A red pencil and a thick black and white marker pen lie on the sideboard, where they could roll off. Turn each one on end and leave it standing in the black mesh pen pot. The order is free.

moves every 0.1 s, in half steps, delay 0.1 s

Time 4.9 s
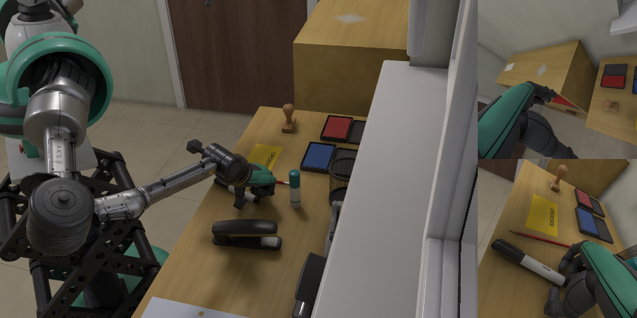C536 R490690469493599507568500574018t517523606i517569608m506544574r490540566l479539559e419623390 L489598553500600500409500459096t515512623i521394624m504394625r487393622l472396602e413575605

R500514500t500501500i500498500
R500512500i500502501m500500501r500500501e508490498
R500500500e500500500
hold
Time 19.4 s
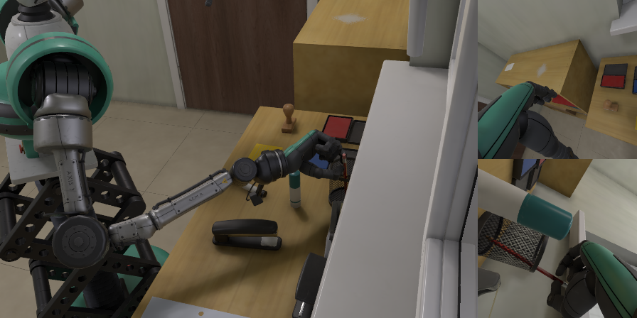C536 R542655453593517469534481592005t518532606i518559608m507544566r490542558l478541553e414656409 L489598553500600500409500459096t515512623i521394624m504394625r487393622l472396602e413575605

Rm499500505r500499503l500500502
R498494500t499498500i499503500r500500502
R498486498m500500502r500500502
R498470494m500500501r500500502l500500502
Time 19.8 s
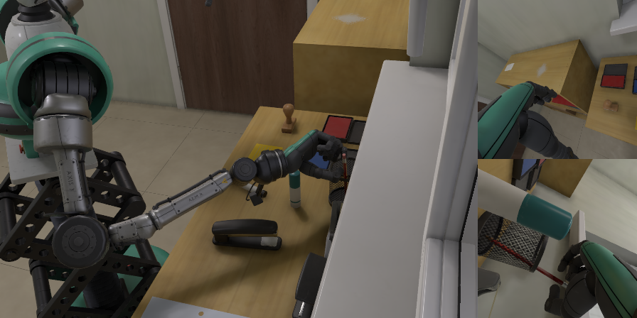C536 R542655453593517469534481592013t518527606i517567608m506543573r490540563l478540557e414656409 L489598553500600500409500459096t515512623i521394624m504394625r487393622l472396602e413575605

R496454492m500500501r500500502
R490450493502500504500t500495500i500505499r500500502
R480456501505502510500t499494501i499506500
R469474508509502521500t499495500r500500501l501499501
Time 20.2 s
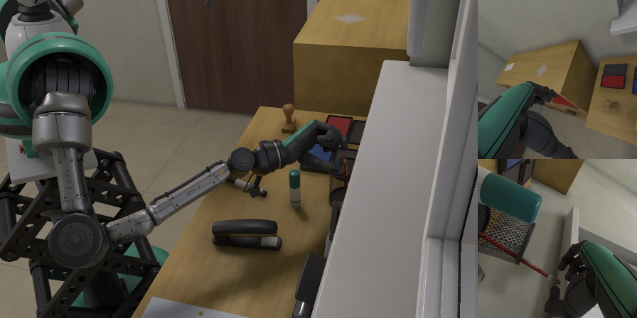C536 R541647452593519469535480592019t517523606i517571608m506543574r490540565l478540558e415649403 L489598553500600500409500459096t515512623i521394624m504394625r487393622l472396602e413575605

R463492514512502529500
R457506520516502535500i500501500
R455516523516504537500
R453522525516504537500
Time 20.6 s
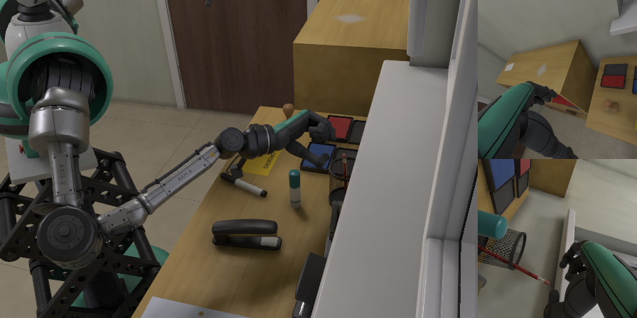C536 R534646454588537470539480590024t516520606i516574608m506543574r490540566l479539559e415642398 L489598553500600500409500459096t515512623i521394624m504394625r487393622l472396602e413575605

R453526525516504537500
R451528525518504537500
R450532527518504537500
R450536527516504539500
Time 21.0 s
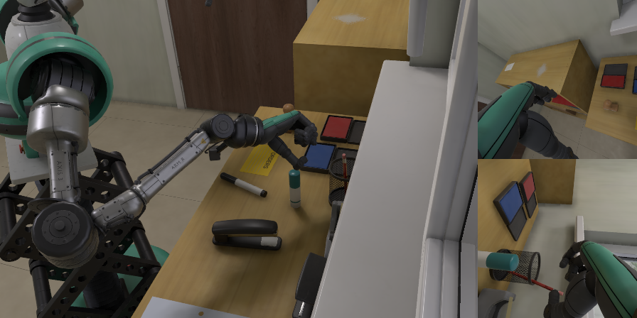C536 R524652459575561473546482587024t516520606i516575608m506543574r490540566l479539559e415639396 L489598553500600500409500459096t515512623i521394624m504394625r487393622l472396602e413575605

R452538527516502539500
R453540525516502537500
R453542525518504537500
R453544525518504537500e504492496
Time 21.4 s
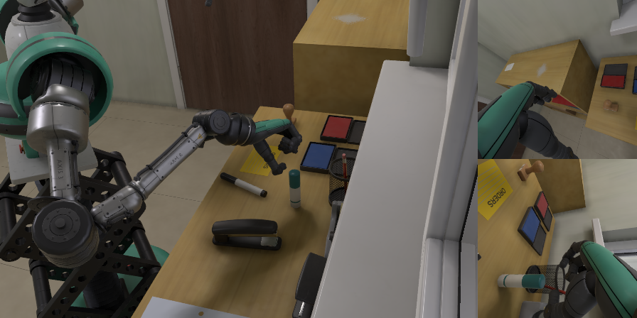C536 R513661464555581479553486584024t516520606i516575608m506543574r490540566l479539559e416637395 L489598553500600500409500459096t515512623i521394624m504394625r487393622l472396602e413575605

R456546526518504537500e508492496
R459548522516504539500
R461548522516504539500
R465548520516502537500 L500498500
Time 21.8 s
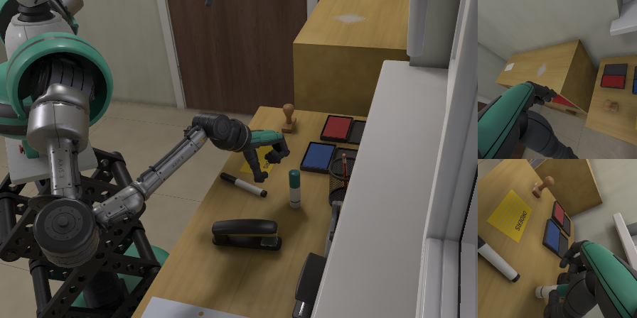C536 R503671469531594488558491581024t516520606i516575608m506543574r490540566l479539559e417636395 L489598553500600500409500459096t515512623i521394624m504394625r487393622l472396602e413575605

R469550518516502535500
R475546513516502533500
R483540509514504529500
R492532506509502521500
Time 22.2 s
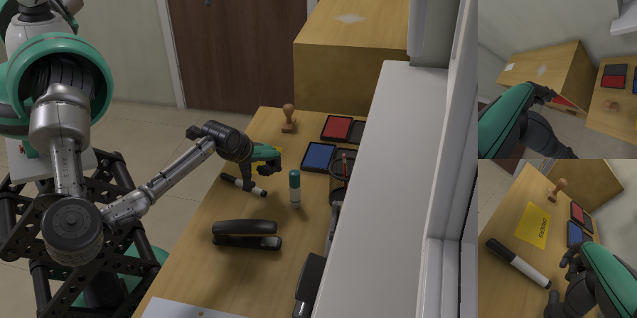C536 R496681473507600498561497579024t516520606i516575608m506543574r490540566l479539559e419636395 L489598553500600500409500459096t515512623i521394624m504394625r487393622l472396602e413575605

R494528504
R496520502502500504500
R498510500
hold
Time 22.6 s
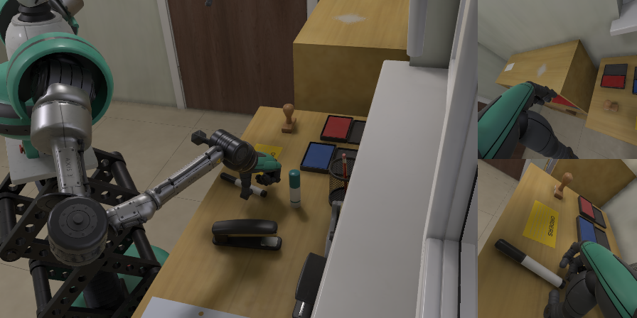C536 R494687474497600502562500579024t516520606i516575608m506543574r490540566l479539559e421637396 L489598553500600500409500459096t515512623i521394624m504394625r487393622l472396602e413575605

hold
R500502500
R500506500
R502510502500502498500
R502512502t501504500i501495500
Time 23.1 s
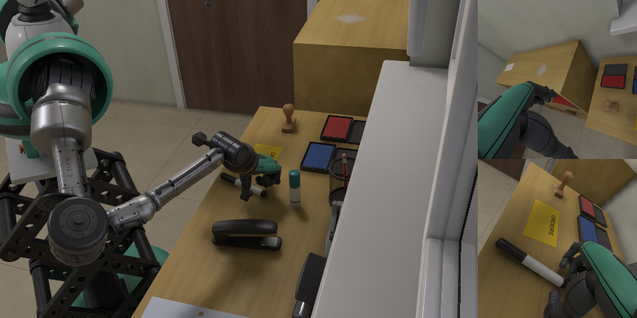C536 R494688474497600502562500579024t516520606i516575608m506543574r490540566l479539559e421637396 L489598553500600500409500459096t515512623i521394624m504394625r487393622l472396602e413575605

R500512502
R500512500
R500512500
R500512500t500499500i500498499
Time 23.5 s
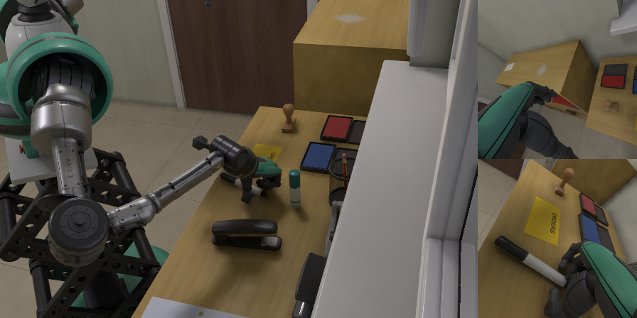C536 R494690475497600503563500578018t517523606i517570608m506543574r490540566l479539559e420638396 L489598553500600500409500459096t515512623i521394624m504394625r487393622l472396602e413575605

R500512500t500498500i499500500
R500512498i500499500
R500498498t500502499i500497499m500500499r500500499l500500499
Rt500505499i501495499m500500497r500500497l501500497
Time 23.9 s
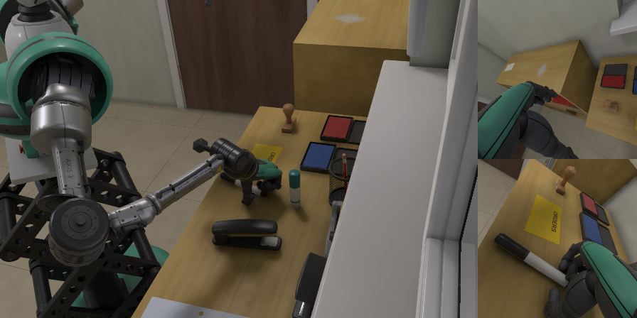C536 R494692475498600503562499578018t517522606i517568607m506543573r490540566l479539559e421638396 L489598553500600500409500459096t515512623i521394624m504394625r487393622l472396602e413575605

R500498500t500505499
Rt500505499m500500497r500500497
Rt500504500m500500497r500500497l500500498
Rm500500497l500500498
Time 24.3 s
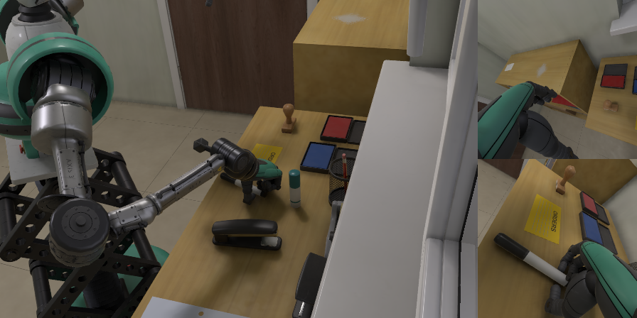C536 R494692475498600503563500578011t517527605i518564606m506543570r490540563l479539557e421638396 L489598553500600500409500459096t515512623i521394624m504394625r487393622l472396602e413575605

R500500500t501501502i500497502m500500505r500500504l500500503
R500502500t501503501
Rt500503501i500497501l500500504
Rt500504500i500495500
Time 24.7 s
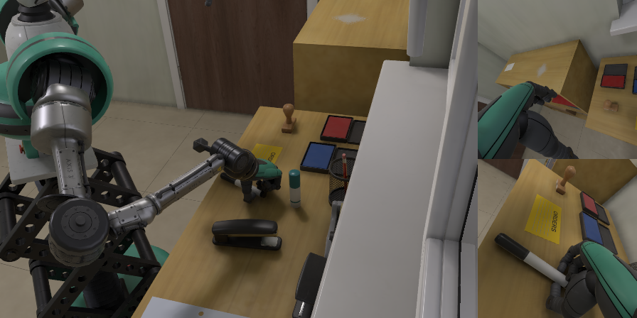C536 R494692475498600503563499578007t518530606i518562608m506543572r490540565l479539558e421638396 L489598553500600500409500459096t515512623i521394624m504394625r487393622l472396602e413575605

Rt500500499i500499499
Rt501502498i501496498m500500499r500501498l500500499
Rt501506497i501494497m500500497r500500497l500500497
Rt501507497m500500497l501500497
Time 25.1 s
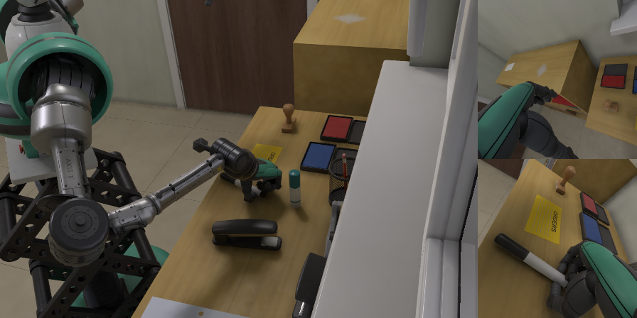C536 R494692475498600503563499578005t518532606i518560607m506543573r490540565l479539559e420638396 L489598553500600500409500459096t515512623i521394624m504394625r487393622l472396602e413575605

Rt500508497i501493497m500500497r500500497
Rm500500497r500500497l501501498
Rm500500497l501500498
Rt501507497m500500497r500500497l500500498
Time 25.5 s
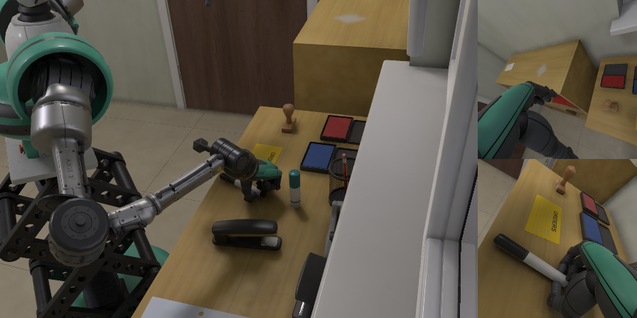C536 R494692475498600503563499578003t517533606i518560607m506543569r490540562l479540556e420638396 L489598553500600500409500459096t515512623i521394624m504394625r487393622l472396602e413575605

Rm500500497l500500498
hold
R500496500m500500497r500501497l500501498
R500490500
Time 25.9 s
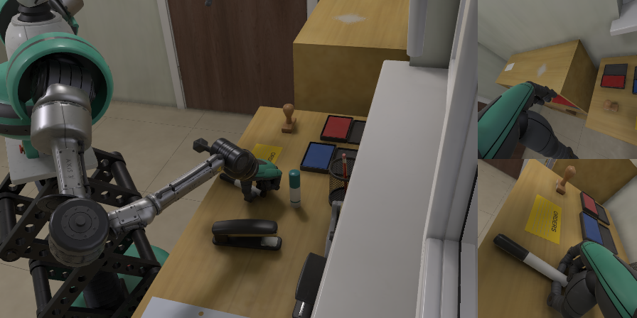C536 R494692475498600503563499578003t518533606i518560607m506543565r491540559l479540553e420638396 L489598553500600500409500459096t515512623i521394624m504394625r487393622l472396602e413575605

R500482500
R500476500m500502499r499501499l500501499
R500468500
R500466500
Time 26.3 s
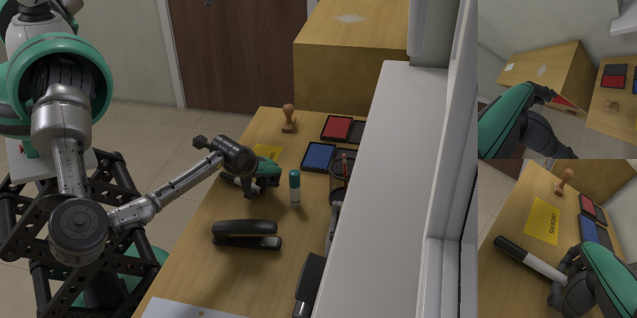C536 R494689475498600503563500578003t518533606i518560607m506544563r490541557l479541552e421637396 L489598553500600500409500459096t515512623i521394624m504394625r487393622l472396602e413575605

R500476500r500502499
hold
hold
hold
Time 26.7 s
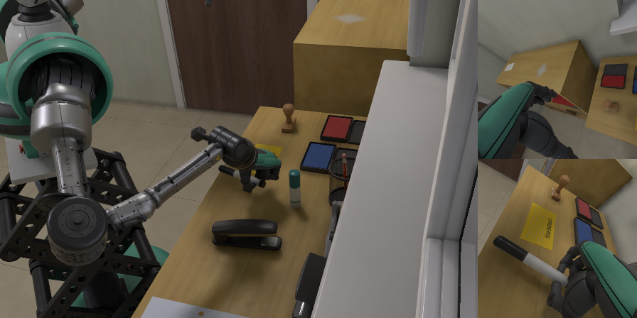C536 R494684475498600502563500578004t518533606i518560607m506545563r490543556l478542551e421637396 L489598553500600500409500459096t515512623i521394624m504394625r487393622l472396602e413575605

R500494500
R500486500
R500472502494498496500
R504458502491496489500
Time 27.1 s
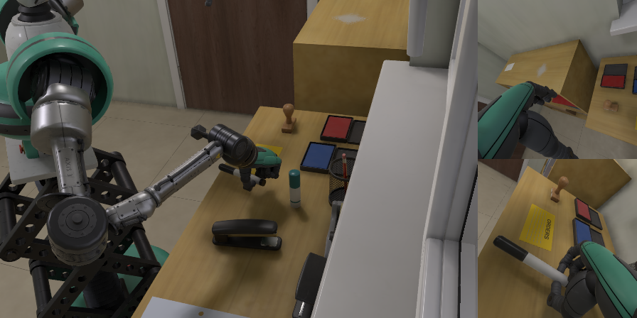C536 R494683475498600502563500578004t518533606i518560607m506545563r490543556l478542551e421636396 L489598553500600500409500459096t515512623i521394624m504394625r487393622l472396602e413575605

R512440503487494483500
R520428501483492479500
R530420500479492475500
R538418498477490473500
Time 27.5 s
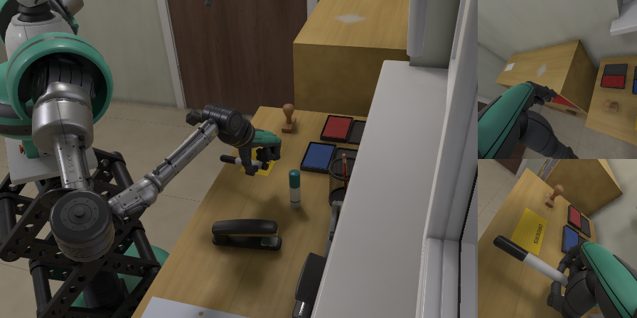C536 R498671474510599492559500581004t518533606i518560607m506545563r490543556l478542551e424633395 L489598553500600500409500459096t515512623i521394624m504394625r487393622l472396602e413575605

R544420494476490471500
R546424493476490471500
R550430493476490471500
R553436491476490471500
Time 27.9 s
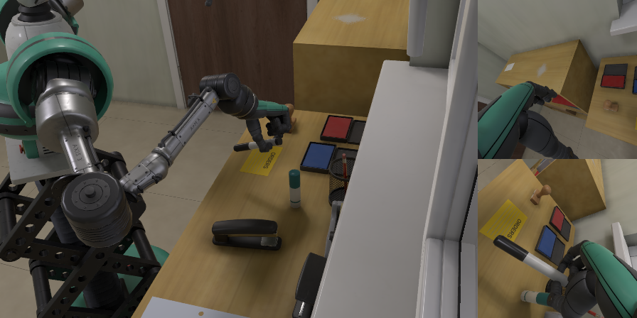C536 R509653472533591476553503585004t518533606i518560607m506545563r490543556l478542551e435621394 L489598553500600500409500459096t515512623i521394624m504394625r487393622l472396602e413575605

R555442491476490471500
R555446491476490471500
R555450491476490471500
R555456491476490471500
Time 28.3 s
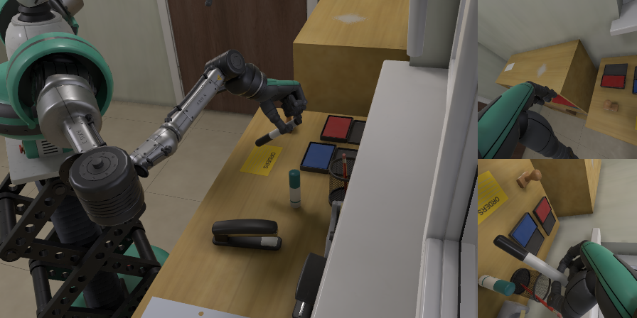C536 R519643471551579466548507587004t518533606i518560607m506545563r490543556l478542551e440613394 L489598553500600500409500459096t515512623i521394624m504394625r487393622l472396602e413575605

R553462491478490471500
R551464491478488469500
R550468493476488469500
R548474493476490471500
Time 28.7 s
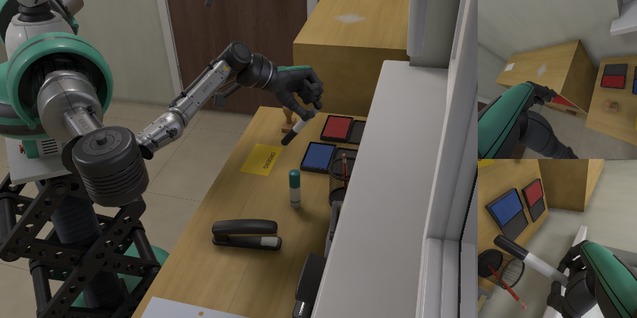C536 R531635469568561459544511589004t518533606i518560607m506545563r490543556l478542551e443605396 L489598553500600500409500459096t515512623i521394624m504394625r487393622l472396602e413575605

R546480493476492471500
R542486494476490471500
R538494496476490471500
R534500498476490471500
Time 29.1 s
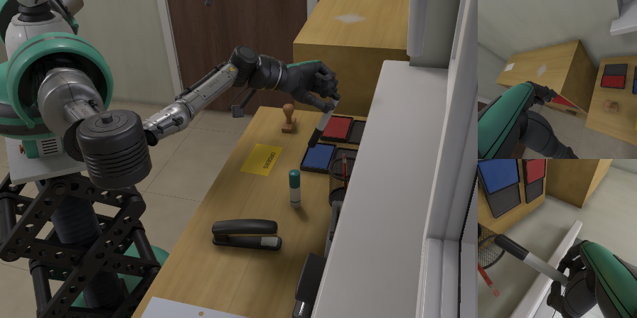C536 R540631467581538456540518590004t518533606i518560607m506545563r490543556l478542551e446598397 L489598553500600500409500459096t515512623i521394624m504394625r487393622l472396602e413575605

R526506499479490473500
R520508499483492479500
R512510501487494485500
R506508500491496489500
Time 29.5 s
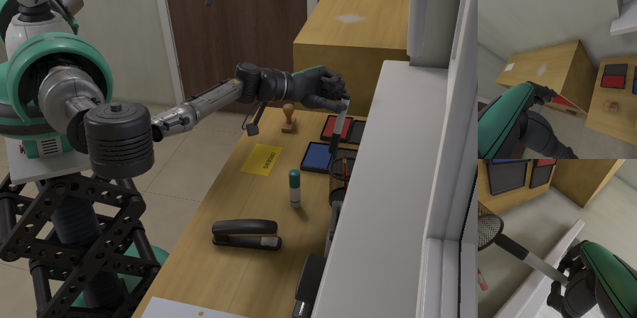C536 R546632467589517457538523589004t518533606i518560607m506545563r490543556l478542551e448595399 L489598553500600500409500459096t515512623i521394624m504394625r487393622l472396602e413575605

R502506502496498494500
R500502500
hold
hold
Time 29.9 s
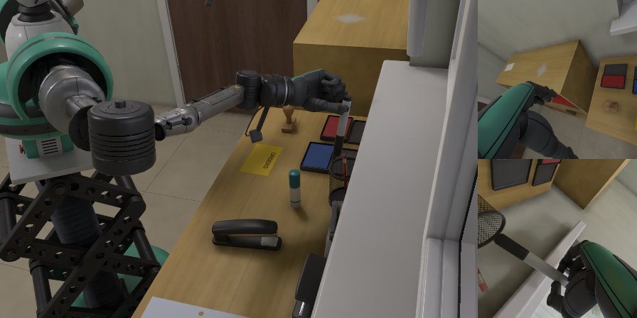C536 R546633467590514458538524589004t518533606i518560607m506545563r490543556l478542551e449595400 L489598553500600500409500459096t515512623i521394624m504394625r487393622l472396602e413575605

hold
hold
R500498500
R500496498
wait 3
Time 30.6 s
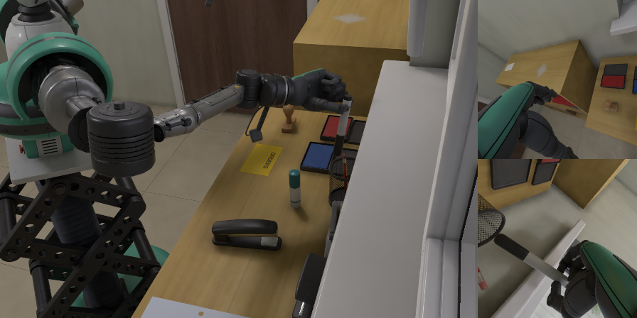C536 R546632467590514458538524589004t518533606i518560607m506545563r490543556l478542551e448595399 L489598553500600500409500459096t515512623i521394624m504394625r487393622l472396602e413575605

R500506500498502496500
R500514498496504494500e512496509
R500534498495506490500e521494515
R498552498495508490500
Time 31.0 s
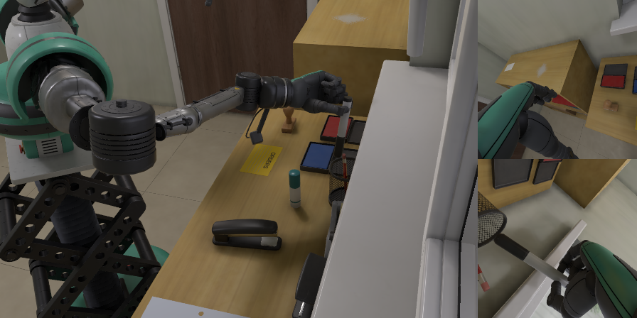C536 R546633467589511457540524589004t518533606i518560607m506545563r490543556l478542551e449595400 L489598553500600500409500459096t515512623i521394624m504394625r487393622l472396602e413575605

R496566500495506490500
R496570504494504492500
R496572504
R498570502498502498500
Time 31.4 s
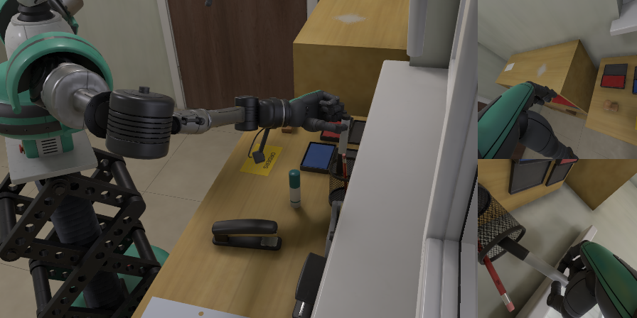C536 R546645466588504453545524586004t518533606i518560607m506545563r490543556l478542551e456592406 L489598553500600500409500459096t515512623i521394624m504394625r487393622l472396602e413575605

R498560500
R498550500
R500534500
R500520500t500505498i501494498e515498517
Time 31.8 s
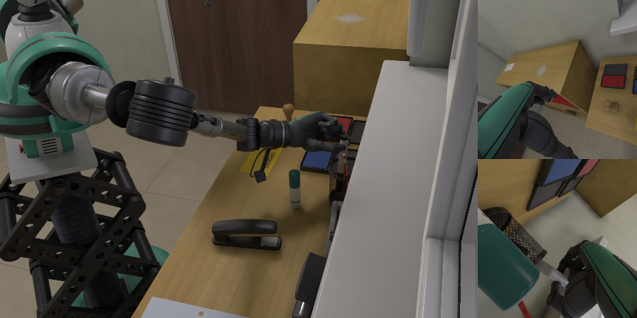C536 R545658466587503452546525585004t518533606i518560607m506545563r490543556l478542551e462593412 L489598553500600500409500459096t515512623i521394624m504394625r487393622l472396602e413575605

R500508502t500502499i500498499
R498504500t500499500i500501500
Rt500498500
R500500500500500498500t500497501i500501500
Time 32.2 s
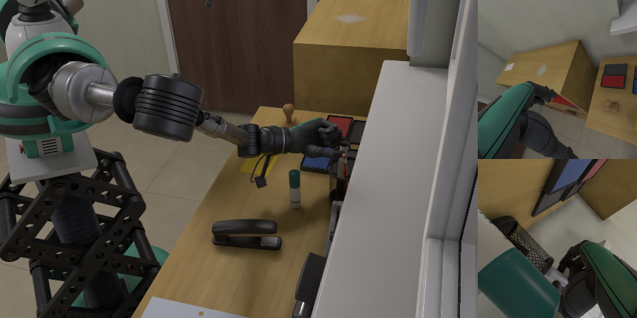C536 R545661466587503452546525585006t518533606i518561608m506545563r490543556l478542551e464593415 L489598553500600500409500459096t515512623i521394624m504394625r487393622l472396602e413575605

R500500500t500497501i500502500
Rt500495500i499506499m500499502r500499501l500499501
Rt499492501i499509500m500499505r500499502l500499504
Rm500498507r500498506l500499503
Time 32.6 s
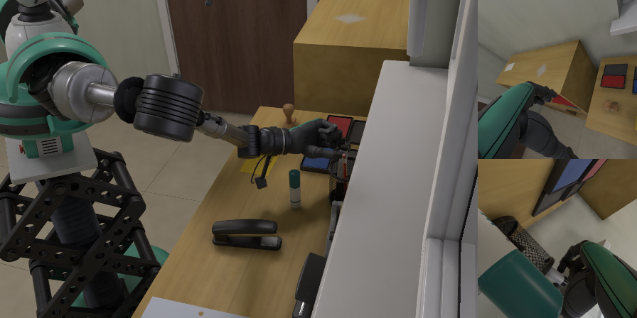C536 R545661466587502452547524585010t518529607i518564607m506545563r490543556l478541551e464593415 L489598553500600500409500459096t515512623i521394624m504394625r487393622l472396602e413575605

Rt499496500m500499507r500499504l501498504
Rm500500506r500499507l501498503
Rt500498499i500503500l501499503
Rr500499503
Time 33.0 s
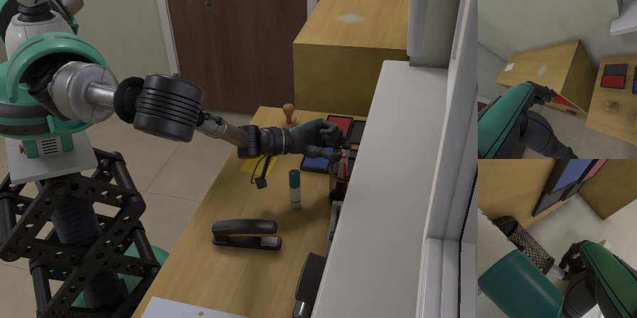C536 R545661466587502452547524585020t517522607i517571608m506543572r490541562l479539556e464593415 L489598553500600500409500459096t515512623i521394624m504394625r487393622l472396602e413575605

Rm500500501r500500502l500500502
hold
R496498502
R490494507
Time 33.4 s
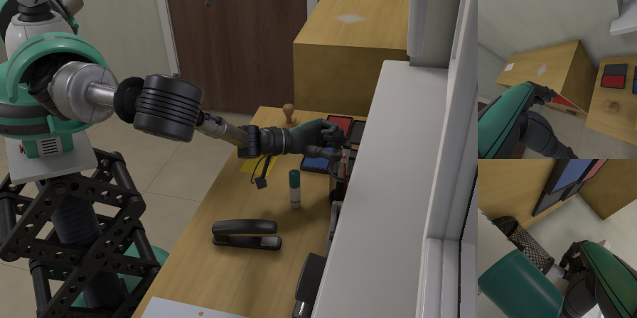C536 R545661466587502452547524585023t517521606i517574608m506543574r490540566l478539559e464593415 L489598553500600500409500459096t515512623i521394624m504394625r487393622l472396602e413575605

R479488515
R467482522
R452472531t499494501i499505500
R440462541t498489509i498511509
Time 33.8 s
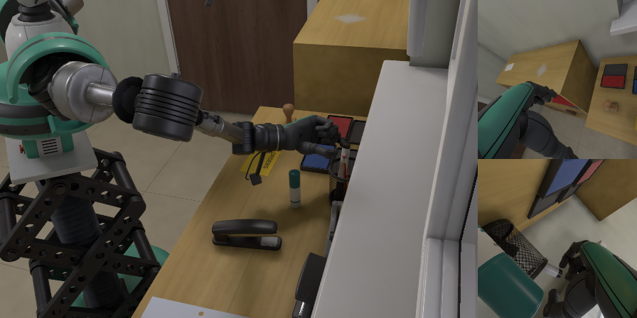C536 R542659469587502452546524585023t517521606i517574608m506543574r490541566l478539559e464593414 L489598553500600500409500459096t515512623i521394624m504394625r487393622l472396602e413575605

R433454544t498487514i498515517
R433450544500500500500t497484515i499517515
R438448539t501482510i500514508
R448450531t504482503i501514500
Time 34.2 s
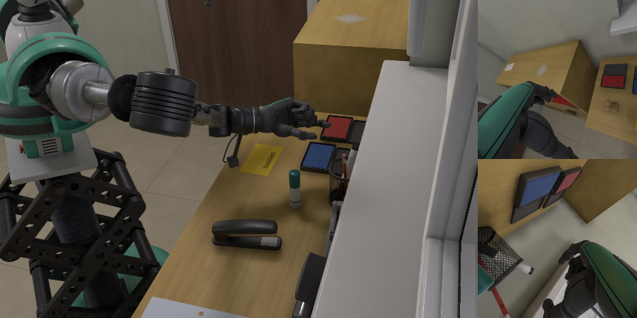C536 R529650477588502452546524585047t515506621i514592624m506543574r490541566l478539559e463590414 L489598553500600500409500459096t515512623i521394624m504394625r487393622l472396602e413575605

R461456522t501489499
R473468515t499494499
R483480509
hold
